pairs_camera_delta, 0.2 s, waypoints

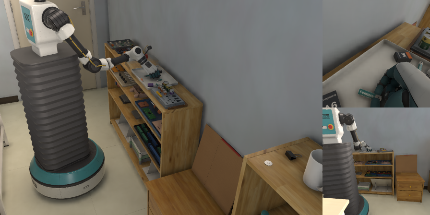R -33 -211 2061, 28 65 71, 67 40 -63, 0, tips 18 35 106, 19 55 108, 7 44 69, -10 40 61, -21 40 55. Base. Camera 1723, 3 -86 -50

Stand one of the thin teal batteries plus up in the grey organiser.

position x=+1 y=-5 z=-3 thumb thumb_x=+0 thumb_y=+2 thumb_z=-1 index index_x=+1 index_y=-3 index_z=-1 middle middle_x=+0 middle_y=+0 middle_z=-3 ring ring_x=+0 ring_y=+0 ring_z=-2 little little_x=+0 little_y=+0 little_z=-2 | base forward=+0 left=+0 turn_left=+0.0
